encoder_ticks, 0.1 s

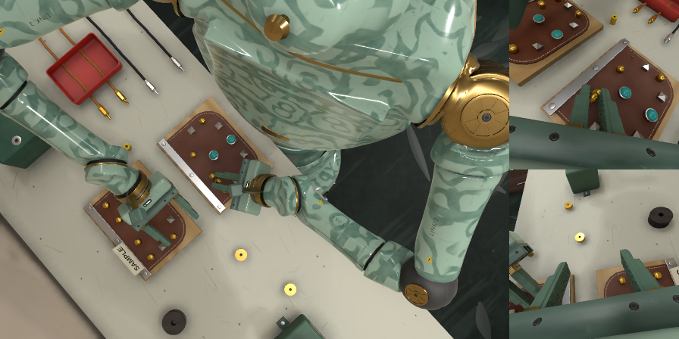R joints 84 49 -127 113 24 -6 -134, 397 -104 135, 26 72 -64, 94 -34 -1, 70. L joints 58 23 -117 109 7 -32 -116, 271 -76 66, 16 -75 -64, -98 -19 -1, 14. Torso joints 443. Base. Camera 309 36 1125, -9 -5 -99, -44 90 -1
3003,2601,607,3328,2320,1981,522,70,2713,2311,721,3288,2133,1678,733,14,443,0,0,2048

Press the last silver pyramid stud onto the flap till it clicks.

3008,2598,603,3326,2321,1982,524,70,2749,2194,684,3227,2178,1711,714,0,443,0,0,2048
